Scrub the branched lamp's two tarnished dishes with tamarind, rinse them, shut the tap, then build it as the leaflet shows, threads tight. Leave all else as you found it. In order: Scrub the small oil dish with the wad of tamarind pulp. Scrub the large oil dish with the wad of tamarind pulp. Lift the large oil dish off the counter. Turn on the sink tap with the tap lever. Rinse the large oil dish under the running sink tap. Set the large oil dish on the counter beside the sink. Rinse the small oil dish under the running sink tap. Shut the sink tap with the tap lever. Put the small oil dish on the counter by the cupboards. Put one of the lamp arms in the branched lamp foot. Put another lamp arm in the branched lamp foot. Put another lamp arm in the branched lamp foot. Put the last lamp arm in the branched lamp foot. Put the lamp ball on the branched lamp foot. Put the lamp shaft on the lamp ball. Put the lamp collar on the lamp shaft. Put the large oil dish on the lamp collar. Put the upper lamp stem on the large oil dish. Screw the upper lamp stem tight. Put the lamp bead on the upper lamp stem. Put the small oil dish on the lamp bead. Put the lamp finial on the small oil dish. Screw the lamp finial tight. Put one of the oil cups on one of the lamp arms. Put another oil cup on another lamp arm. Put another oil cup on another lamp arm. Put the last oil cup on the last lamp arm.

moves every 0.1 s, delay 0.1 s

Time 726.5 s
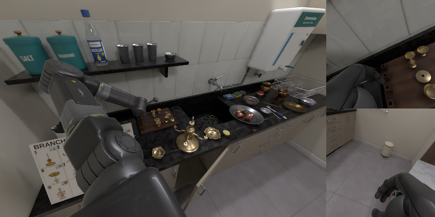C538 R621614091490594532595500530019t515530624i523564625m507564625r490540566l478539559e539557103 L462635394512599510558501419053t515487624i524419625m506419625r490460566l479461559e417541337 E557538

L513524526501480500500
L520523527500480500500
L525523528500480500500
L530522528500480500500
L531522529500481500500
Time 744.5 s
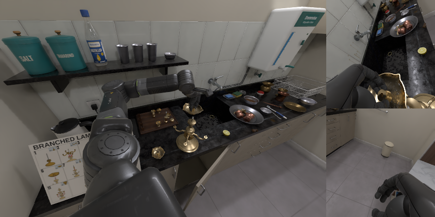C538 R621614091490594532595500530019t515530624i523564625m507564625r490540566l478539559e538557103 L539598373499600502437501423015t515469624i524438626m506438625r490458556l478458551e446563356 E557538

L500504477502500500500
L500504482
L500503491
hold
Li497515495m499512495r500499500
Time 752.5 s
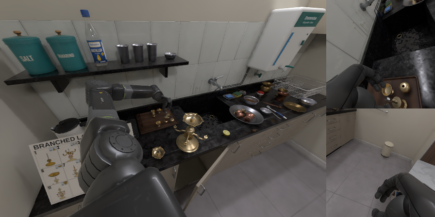C538 R621614091490594532595500530019t515530624i523564625m507564625r490540566l478539559e539557103 L503635414500600500437500423033t515477625i524430626m506430626r490460566l478461560e431560349 E557538

L499527500
L499526500
L500524501
L500523501
L501521500
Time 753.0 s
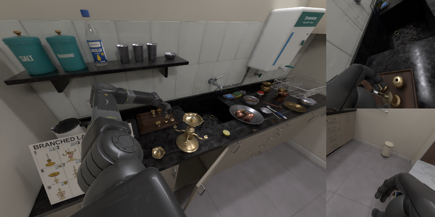C538 R621614091490594532595500530019t515530624i523564625m507564625r490540566l478539559e538557103 L502648414500600500436500423033t515477625i524430626m506430626r490460566l478461560e434564351 E557538

L501514500
hold
hold
Lt500496500i500505500m500504500
Lt500494500i500507500m500506500
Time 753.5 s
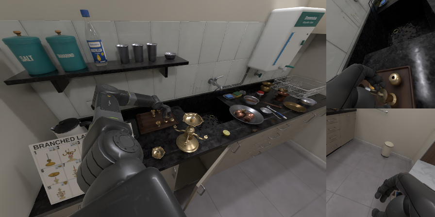C538 R621614091490594532595500530019t515530624i523564625m507564625r490540566l478539559e538557103 L502651414500600500436500423031t515477625i524431626m506430626r490460566l478461560e435565351 E557538

Lt500494500i500507500m500506500
Lt500495500i500507500m500506500
Lt500495500i500507500m500506500
Lt500499499i500503499m500502499
Lt501492498i499504498m500503498r500500499l500500499
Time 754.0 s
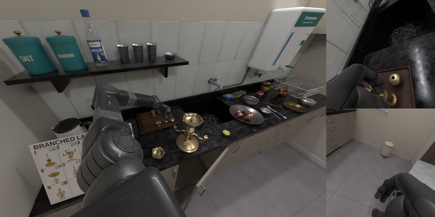C538 R621614091490594532595500530019t515530624i523564625m507564625r490540566l478539559e538557103 L502651414500600500436500423018t515472625i524439626m506438626r490460566l478461560e435565351 E557538

Lt502485495i498506497m500505497r500500497l501500497
Lt502481494i498508497m499507497
Lt502483495i498509497r500500497l501499497
Li499510497m500508497r500500497l501500497
Ll500500498
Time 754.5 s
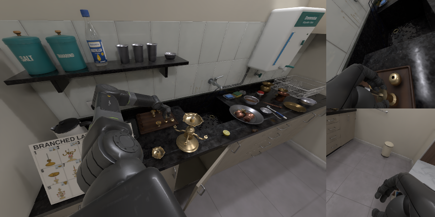C538 R621614091490594532595500530019t515530624i523564625m507564625r490540566l478539559e538557103 L502651414500600500436500423016t515469624i524438626m506438625r490460562l479460556e435565351 E557538

Lr500500497l500500498
hold
L501493501r500499497l500499498
L501481500
L505467497500499499500
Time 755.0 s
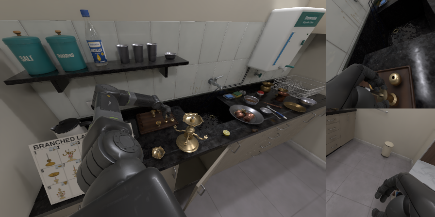C538 R621613091490594532595500530019t515530624i523564625m507564625r490540566l478539559e538557103 L502649413500600500436500423016t515470624i525439626m507438625r490459558l479460553e434564350 E557538

L510456490499498499500r499499498l500499498
L515452484499497500500
L518449480500497500500
L520450478500496500500t502483495r500498499
L521450477499496500500
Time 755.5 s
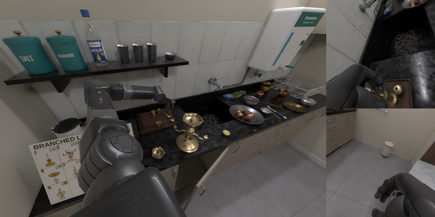C538 R621614091490594532595500530019t515530624i523564625m507564625r490540566l478539559e538557103 L509626406501600500440501420016t515470624i525439626m507438625r490458556l478459551e429557348 E557538

L521452476499496501500
L522452474499496501500
L523454471500495500500
L523457468500494500500
L524461465500494500500
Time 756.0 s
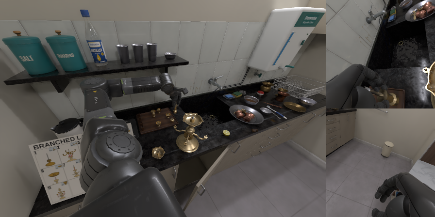C538 R621614091490594532595500530019t515530624i523564625m507564625r490540566l478539559e538557103 L519604392500600500447500415016t515469624i525439626m507438625r490457556l478459551e430557349 E557538

L526465463499494500500
L528470461499494500500
L529474459499494500500
L526480462500494500500e536509514
L521486470500495500500
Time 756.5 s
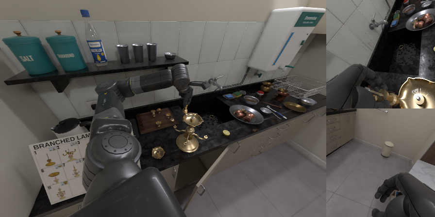C538 R621613091490594532595500530019t515530624i523564625m507564625r490540566l478539559e538557103 L531590373501600500456500410016t515469624i525439626m507438625r490457556l478459551e444562355 E557538

L513491481
L506496491
hold
hold
hold
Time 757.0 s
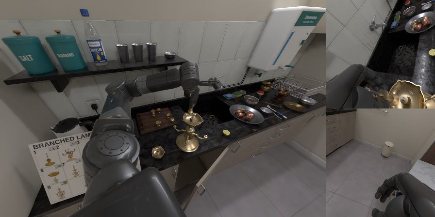C538 R621613091490594532595500530019t515530624i523564625m507564625r490540566l478539559e538556103 L535587368501600500459500409016t515469624i525439626m507438625r490457556l478459551e449563357 E557538

hold
hold
L502499501
L504500499
L505501498
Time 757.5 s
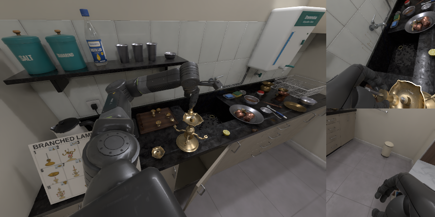C538 R621613091490594532595500530019t515530624i523564625m507564625r490540566l478539559e538556103 L535587368501600500458500409016t515469624i525439626m507438625r490457556l478459551e450563357 E557538

L506502498
L506502498
L506501498
L505501498
L505501498
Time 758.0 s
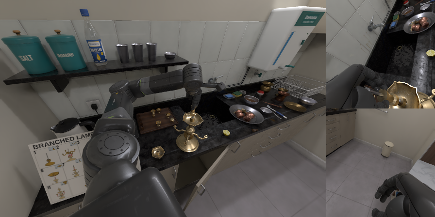C538 R621613091490594532595500530019t515530624i523564625m507564625r490540566l478539559e538556103 L538588366501600500458500409016t515469624i525439626m507438625r490457556l478459551e453564358 E557538

L505502499
L503504500
L501505501
L500506501
L500505501
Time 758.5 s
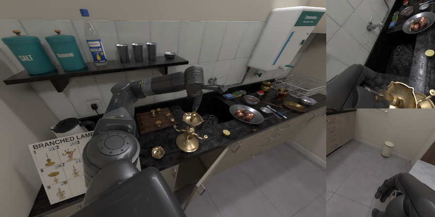C538 R621613091490594532595500530019t515530624i523564625m507564625r490540566l478539559e538556103 L539590365501600500458500409016t515469624i525439626m507438625r490457556l478459551e453565358 E557538

L501506502
L501506502
Lt503483495
L500502501
hold
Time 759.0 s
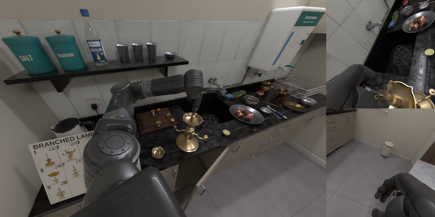C538 R621613091490594532595500530019t515530624i523564625m507564625r490540566l478539559e538556103 L539592365501600500458500409016t515469624i525439626m507438625r490457556l478459551e453565358 E557538

hold
L500500502
hold
hold
hold
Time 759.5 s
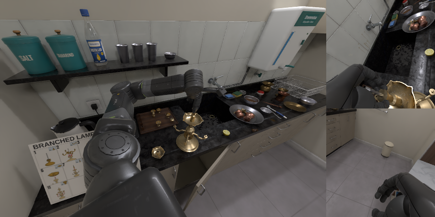C538 R621613091490594532595500530019t515530624i523564625m507564625r490540566l478539559e538556103 L539592365501600500458500409016t515469624i525439626m507438625r490457556l478459551e453565358 E557538

hold
hold
L501500501500508500500t503484495
L500500501500527500500
L500500501500543500500t503486496m499507497
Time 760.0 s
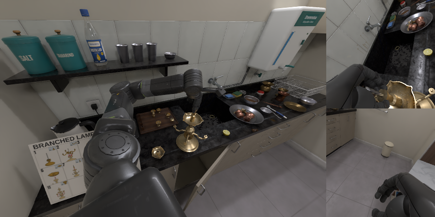C538 R621613091490594532595500530019t515530624i523564625m507564625r490540566l478539559e538556103 L539592365500600500446500416016t516469624i525439626m507438625r490457556l478459551e449564357 E557538

L500500501500551500500t502486496
L500500501500552500500
L500500501499552499500
L500500502499552499500
L500500502500553499500
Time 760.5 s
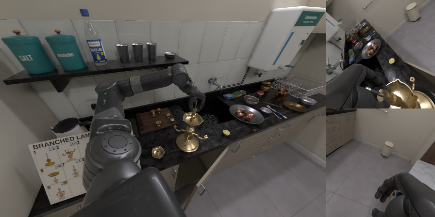C538 R621613091490594532595500530019t515530624i523564625m507564625r490540566l478539559e538556103 L539592365500600499401500485016t517469624i525438626m506438625r490457556l478459551e440562354 E557538

L500499502500553499500
L500499502500552500500
L501499502500553500500e539511510
L501499501500553500500t500486496
L500499501500553500500
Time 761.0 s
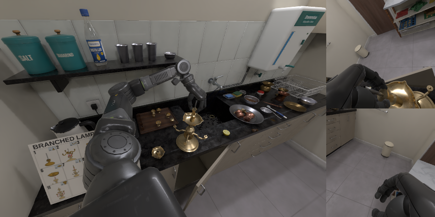C538 R621613091490594532595500530019t515530624i523564625m507564625r490540566l478539559e538556103 L539592366501600500425500566016t517469624i525438626m506438625r490457556l478459551e455566358 E557538

L500499502500552500500
L501500502500544500500t500492498i499506498m500504499
L501500501500526500500t500499500i500501500m500501500
L500500501500502500500t500501500i500499500m500499500
L499500502500476501500t500501500i500498500m500498500
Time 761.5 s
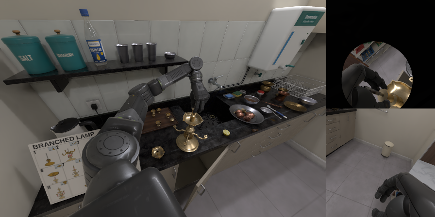C538 R621613091490594532595500530019t515530624i523564625m507564625r490540566l478539559e538556103 L539592366501600499472501596019t517471625i525437626m506437626r490457556l478459551e471568360 E557538

L499500502500458501500t500501500i500498500m500497500e457495498
L499500501500450501500t500502500i500497500m500497500
L499500501500449500500i500497500m500497500
L500500501500449499500i500497500r500501501l500500501
L501500501500449499500t499501500i499498500r500502504l500501503
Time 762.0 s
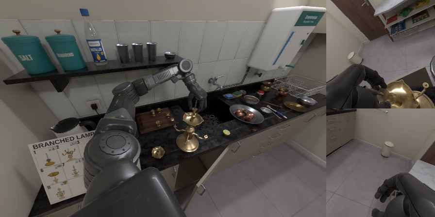C538 R621613091490594532595500530019t515530624i523564625m507564625r490540566l478539559e538556103 L539592366500600500413500549025t517473625i525433626m506433626r490457556l478459551e450565357 E557538

L501500500500449499500
L501501500499449500500r500501506l501502505
L501500500499449500500l501501504
L501500501500449500500t499500500i500501500r500500502
L501500501500449500500r500500502l500500503
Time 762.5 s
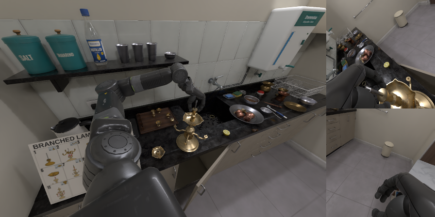C538 R621613091490594532595500530019t515530624i523564625m507564625r490540566l478539559e538556103 L539592366500600499406499467026t516474625i524432626m506433626r490459563l479461557e440562354 E557538

L501500501500449500500r500500502l500500502
L502500501500449500500e528507510
L502500501500449500500r500500502l501500501
L502500501500449500500
L501500501500457501500t500494500i500507500m500506500r500501501
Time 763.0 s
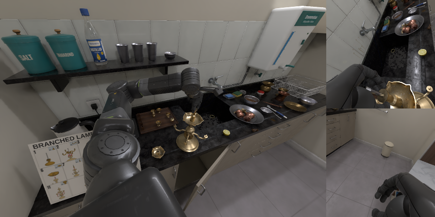C538 R621613091490594532595500530019t515530624i523564625m507564625r490540566l478539559e538556103 L539592365501600499462500407026t515474625i524433626m506433626r490459566l479461559e454565358 E557538

L501500501500474501500
L500500501500497501500i500506499m500506500
L499501501499522501500t501496499i499503499m500501499
L499501502499540501500t502491497i499504498m500504497r500500498l500500498
L499501502500547500500t501488496i499505498m500504497r500500497
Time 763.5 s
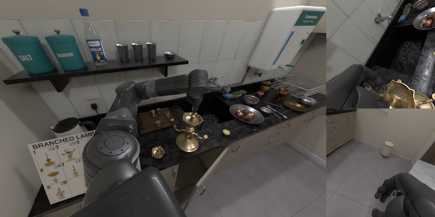C538 R621613091490594532595500530019t515530624i523564625m507564625r490540566l478539559e538556103 L539592365500600499459499409017t516470625i524438626m506437625r490460565l479461559e453565358 E557538

L499501502500548500500i499506498m500505498r500500497l501500497
L500500502500549500500t499485495i498509497m500506497r500500497
L500500502500549500500t499483494i498510497m500508497r500500497l501500497
L500500502500549499500t499482494i498511497m500509497r500500497
L500500503499548499500r500500497l500500498
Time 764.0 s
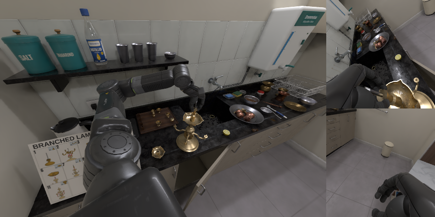C538 R621613091490594532595500530019t515530624i523564625m507564625r490540566l478539559e538556103 L539592365499600500406500467015t516468624i524438626m506437625r490460561l479461555e440562354 E557538

L500500503499548499500r500499497l500500498
L500500503499548499500e514505505
L501500503500548499500t499484495i498510497m500508497r500499498l500499498
L501500503500549500500
L501500503500549500500t498485495i498509497m500507497r499499499
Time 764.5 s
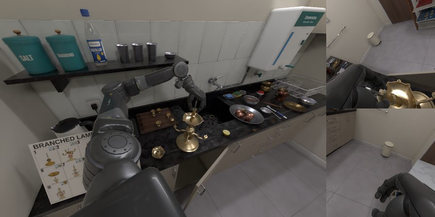C538 R621613091490594532595500530019t515530624i523564625m507564625r490540566l478539559e538556103 L539592366500600500410500544016t516469624i524439626m506437625r491459557l479460552e449565357 E557538

L501500503499549500500t498486495r499499499l500499499
L501500502499548500500t498486496i499508497e545506506
L501500502500541500500t498487496r500499499l500499499
L501500502500524500500
Lt498485495r500498499
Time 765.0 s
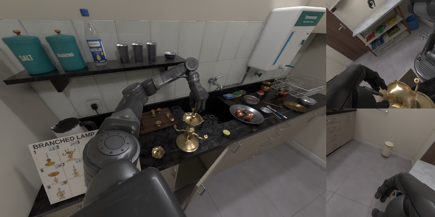C538 R621613091490594532595500530019t515530624i523564625m507564625r490540566l478539559e538556103 L539592366501600500458500591016t516469624i525439625m506437625r490458556l478459551e466568360 E557538

hold
hold
Lt499489497i498506498m500505498
L501500502500501500500t500496499i499502499m500502499
L501500502500500500500t500501500i500499500m500499500
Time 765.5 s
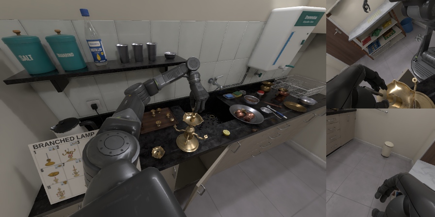C538 R621613091490594532595500530019t515530624i523564625m507564625r490540566l478539559e538556103 L539592366501600500459501591016t515469624i524438625m507436625r490457556l478459551e467568360 E557538

L501500502500486500500t500501500
L501500502500468500500t500502500i500499500m500499500
L500500501500456500500t500502500i500498500m500498500
L499500501499453500500t500503500i500498500m500497500
L499500501499452500500i500498500m500498500
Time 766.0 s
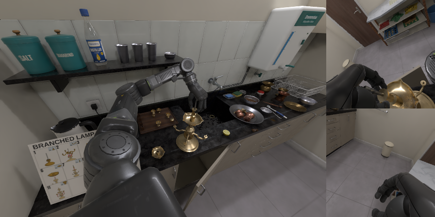C538 R621613091490594532595500530019t515530624i523564625m507564625r490540566l478539559e538556103 L539592366500600500421500561023t515472624i525435626m507434625r490457556l478459551e454567358 E557538

L500499501499451500500t500501500i500497500r500502502l500501501
L501499501500452500500i499498500r500502503
L501500500500453500500l501502505
L501500500500453500500r500501506l501501504
L501500500500452499500
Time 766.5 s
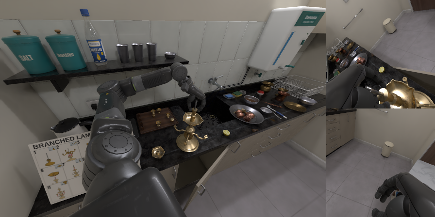C538 R621613091490594532595500530019t515530624i523564625m507564625r490540566l478539559e538556103 L539592366500600500401500485026t515473624i524433626m507433625r490459560l479461555e440562354 E557538

L501500501500452499500l500500502e505497502
L501500502499452500500r500500502
L502499502499452500500r500500502l500500502
L502500501500452500500r500500502
L502500501500452501500r500500502l500500502
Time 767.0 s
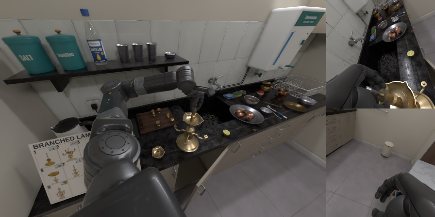C538 R621613091490594532595500530019t515530624i523564625m507564625r490540566l478539559e538556103 L539592365501600499442500418026t515473624i524433626m507433625r490459565l478461557e448563357 E557538

L501500501500454501500t500498500i500503500m500502500l501500502
L501500501499467501500t500496500i500506500m500505500
Lt500496500i500506500
L499501502500511501500t500496500i500504500m500505500
L499501502500532501500i499502499m500502499
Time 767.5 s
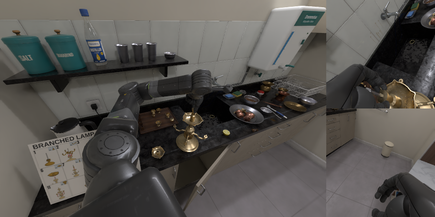C538 R621613091490594532595500530019t515530624i523564625m507564625r490540566l478539559e537556103 L539592365501600500478500402019t515471625i524438626m507436626r490459566l479461559e459566359 E557538

L498501502500545500500t501489497i499505498m499505498r500500498l500500498
L499501501500548500500t501482494i498509497m499507497r500500497
L500501501500548500500t500482494m500507497l500500497
L500501502500548500500t499482493i498512496m500509496r500500497
L500501502499549499500t499482494r500500497l501499498
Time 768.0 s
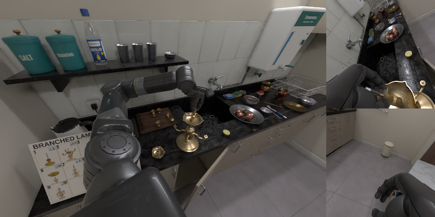C538 R621613091490594532595500530019t515530624i523564625m507564625r490540566l478539559e538556103 L539592365500600500416500445016t517469624i523438625m506438625r490459563l479461556e442562355 E557538

L500500502499549499500l501499498
L500500503499548499500r500500497l501499498
L500500503500548499500e511503504
L500500503500548499500r500499497l500500498
L501500502500549500500
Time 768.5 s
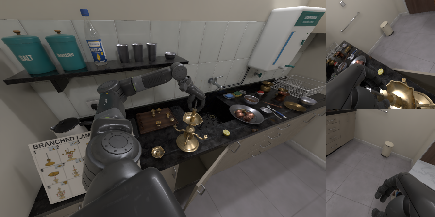C538 R621613091490594532595500530019t515530624i523564625m507564625r490540566l478539559e538556103 L539593366500600500402500522016t516469624i524438625m506438625r490459559l479459553e444563355 E557538

L501500502499549500500t499482494r500499498l500500498
L501500502499549500500e542509509
L501500502500549500500r499499498l500499499
L501500502500547500500t499485495i499509497m500507497r499499499
L501500502500533500500t499494498i500503499m500503499r500499500
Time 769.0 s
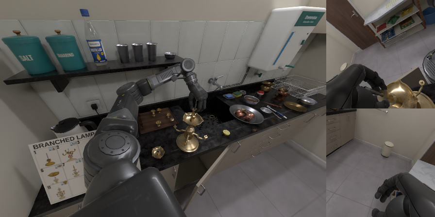C538 R621613091490594532595500530019t515530624i523564625m507564625r490540566l478539559e538556103 L539592366500600500447500585016t516469624i524438625m506438625r490458556l479459551e463567359 E557538

Lt500501500i500499500m500499500r501501501l500501501
L500500502500489500500t500501500
L500500502499469500500t500502500i499498500m500498500
L499500502499456500500t499502500i499498500m500498500
L500500501499453500500t500502500i500498500m500497500
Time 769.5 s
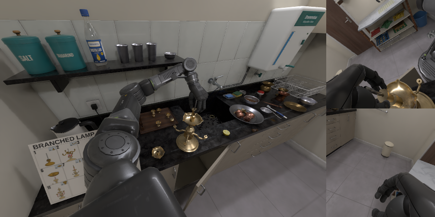C538 R621613091490594532595500530019t515530624i523564625m507564625r490540566l478539559e538556103 L539592366500600500432500573021t516472624i524435626m506435625r491459557l478460552e458567359 E557538

L500500501500451500500i500498500m500498500
L501500501500451500500m500499500
L501500501500452500500t500501500r499500503l501501502
L501500500499453499500t499501500r499501504
L501500500500453499500l500501505
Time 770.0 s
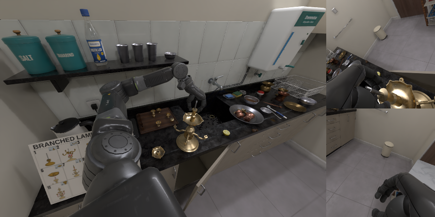C538 R621613091490594532595500530019t515530624i523564625m507564625r490540566l478539559e538556103 L539592366500600500400500501025t516473624i524433626m506433625r490459560l479461554e442563354 E557538

L501500500500452500500r500502503
L501500501500452500500r500501503l500500503
L501500501499451500500r500500502e515501506
L502500501500452500500r500500502l501500502
L502499501500451500500r500500502
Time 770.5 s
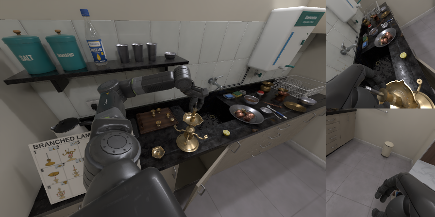C538 R621613091490594532595500530019t515530624i523564625m507564625r490540566l478539559e538556103 L539592365500600499430500429025t515473624i524433626m506433625r490461564l479461558e445562356 E557538

L501500502500452500500r500500502
L501500502499453501500t500499500i500503500m500502500r500499502
L501500501499467501500t500496500i500506500m500505500r500499501
L501500501500485501500
L499501502500511501500t500496500i500504500m500505500
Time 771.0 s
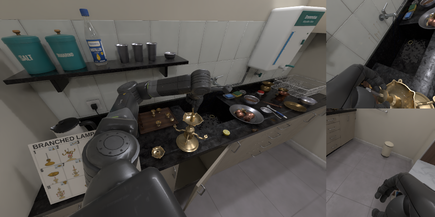C538 R621613091490594532595500530019t515530624i523564625m507564625r490540566l478539559e538556103 L539592365501600500483500401019t515471624i524438626m506436626r490460566l479461559e460566359 E557538

L499501501500532501500t500498499i500502499m500502499
L498501501500545501500t501490497i499505498m500504498r500500498l500500499
L499501501500548500500t501483495i498509497m500507497r500500497l500500497
L500501502499548500500t500482494i498511496m500508496
L500500502499548499500i498512496m500509496r500500497l501500497
